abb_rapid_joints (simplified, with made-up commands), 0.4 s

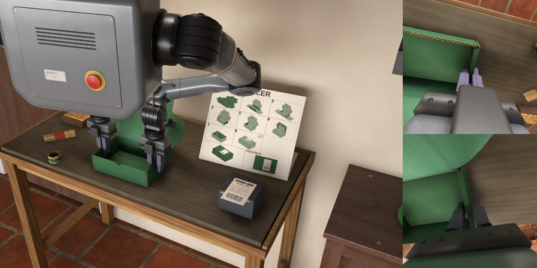R joints 56 19 -102 101 -72 -37 2, 286 -45 65, 1 1 -100, -21 -98 -1, 25. L joints 65 37 -110 106 -61 -29 -37, 332 171 68, 0 0 -100, 21 98 0, 10. Torso joints 571. Base. Camera -844 -468 927, 83 19 -52, 24 -97 2
T_ROB_R: MoveAbsJ [55.7,18.8,-102.2,101.5,-72.3,-36.5,2.5], v10, fine, tool0;
T_ROB_R: g_MoveTo 24.6;
T_ROB_L: MoveAbsJ [64.7,37.2,-109.5,106.1,-60.5,-28.5,-37.2], v10, fine, tool0;
T_ROB_L: g_MoveTo 10.3;
Set_torso [570.9];
Set_base [0.0,0.0,0.0];

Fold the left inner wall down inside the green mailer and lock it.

T_ROB_R: MoveAbsJ [56.2,18.8,-101.8,102.3,-73.1,-36.3,3.3], v20, fine, tool0;
T_ROB_R: g_MoveTo 30.4;
T_ROB_L: MoveAbsJ [64.7,37.2,-109.4,106.3,-60.9,-28.6,-36.9], v10, fine, tool0;
T_ROB_L: g_MoveTo 30.2;
Set_base [-0.1,0.0,0.0];
